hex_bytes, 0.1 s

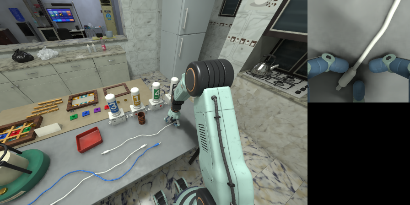R 149 675 488, 0 100 -1, -52 1 86, 33, tips 0 -25 133, 21 12 133, -21 12 133. Base. Camera 678, 0 68 73, 100 0 0

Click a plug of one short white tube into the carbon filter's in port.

8017FE810800800800C3B800800800800800800800800800800800800
